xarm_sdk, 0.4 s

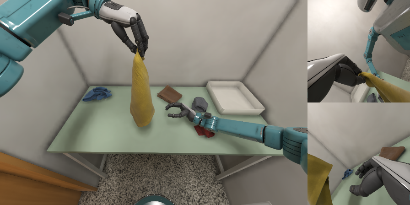R 519 -123 904, -5 100 -4, 100 5 0, 34, tips 15 22 124, 21 71 126, 4 72 125. L 500 4 1228, -7 -39 -92, 46 80 -38, 0, tips 16 -39 125, 21 -53 126, 5 -48 126. Base. Head -5 46. Camera 148 -7 1365, 69 -6 -72, -9 -100 0
right.set_servo_cartesian([519.4, -122.9, 903.6, -177.9, -87.8, 91.1])
right.set_gripper_position(303)
right.move_thumb(15.3, 22.2, 124.5)
right.move_index(21.2, 71.3, 125.8)
right.move_middle(4.1, 71.6, 125.2)
left.set_servo_cartesian([499.9, 4.4, 1228.3, -157.7, 7.3, 153.2])
left.set_gripper_position(0)
left.move_thumb(16.2, -39.4, 125.3)
left.move_index(20.9, -53.0, 126.2)
left.move_middle(4.8, -47.7, 126.1)
base.move(0.0, 0.0, 0.0)
head.move(-5.0, 46.0)

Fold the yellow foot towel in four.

right.set_servo_cartesian([519.4, -122.2, 903.5, -177.0, -87.8, 90.1])
right.set_gripper_position(306)
right.move_thumb(15.2, 21.8, 124.4)
right.move_index(21.2, 71.2, 125.8)
right.move_middle(4.1, 71.5, 125.2)
left.set_servo_cartesian([500.0, 4.2, 1228.0, -157.7, 7.3, 153.2])
left.move_thumb(19.7, -74.5, 107.8)
left.move_index(19.1, -29.2, 114.1)
left.move_middle(4.8, -35.0, 118.8)
base.move(0.1, -0.1, 0.0)
